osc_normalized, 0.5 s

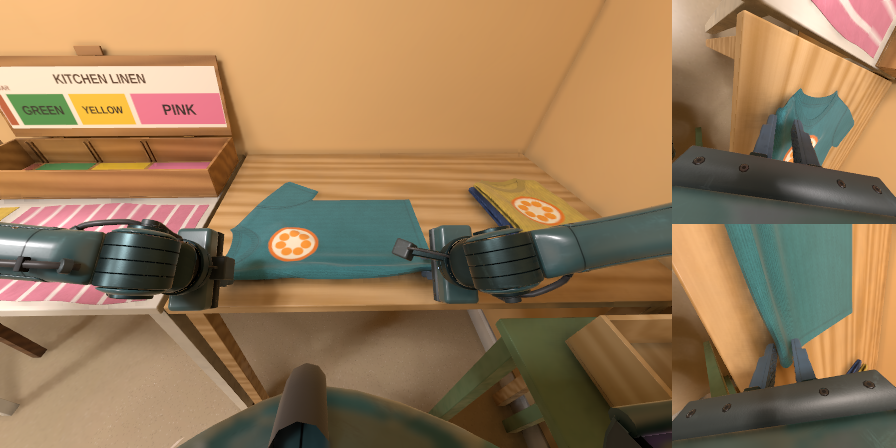R 398 -212 31, 61 -5 -79, 78 -7 62, 22. L 415 162 36, 57 -5 -82, 82 -6 57, 22. Base. Head -6 41. Camera 113 -8 402, 75 -7 -66, -10 -100 0

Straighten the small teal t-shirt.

[-0.090, -0.051, 0.066, 0.007, 0.317, 0.015, 0.60, -0.064, 0.021, 0.063, 0.012, 0.277, -0.002, 0.60, 0.000, 0.000, 0.000, 0.000, 0.000]
